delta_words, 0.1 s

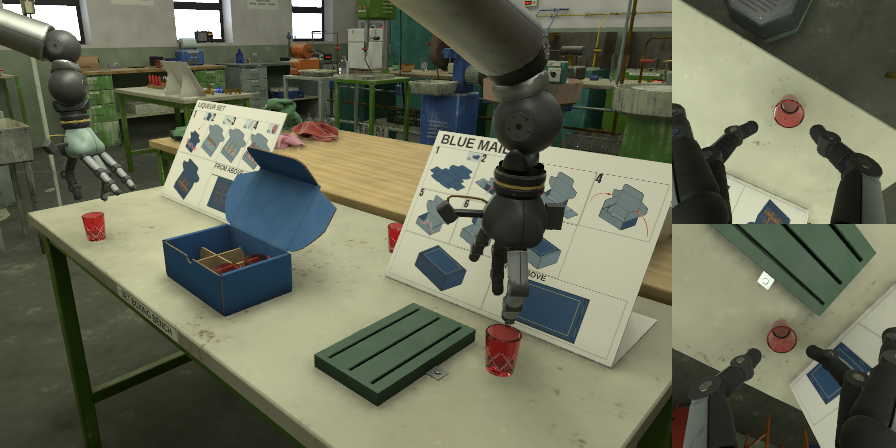R 221 328 633, 0 100 4, 8 -4 100, 52, tips 0 -36 145, 23 102 129, 0 34 146, -23 102 129. L -555 330 1149, 7 100 -7, -92 9 37, 60, tips 0 40 145, 23 -103 129, 0 -38 146, -23 -103 129. Base. Camera 1220, 0 33 94, 100 1 0

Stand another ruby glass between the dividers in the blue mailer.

R right 3 near 1 tipaway 0 close 1t500500500i500500500r500500500 L left 1 tipaway 0 open 1t500500500i500500500m500500500r500501500 B500500500
